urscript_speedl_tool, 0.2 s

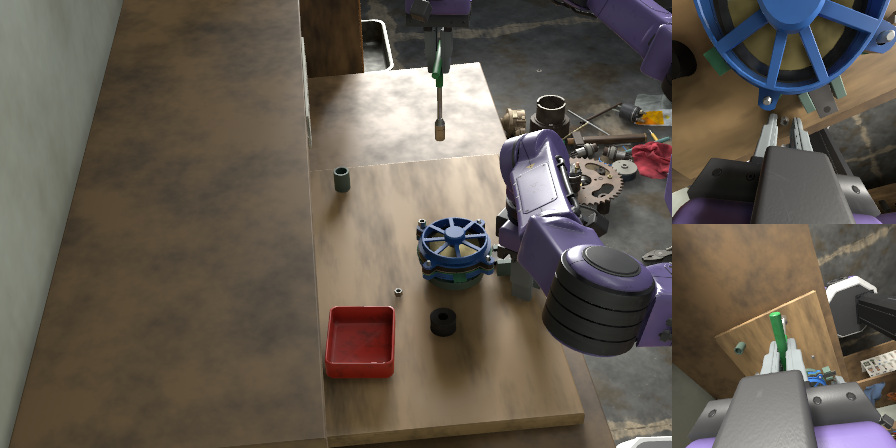R 106 767 1364, 0 100 0, 98 0 -18, 11. L 203 948 1038, 0 100 -1, 61 0 79, 21. Base. Camera 982, -5 62 78, 100 7 0

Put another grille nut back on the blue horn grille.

speedl(in_tool([0.000, 0.000, 0.000, 0.00, 0.00, 0.00]), a=5) # right
rq_move(255) # right
speedl(in_tool([0.001, 0.000, 0.002, 0.00, 0.00, 0.00]), a=5) # left
rq_move(255) # left
set_base([0.000, 0.000, 0.00])
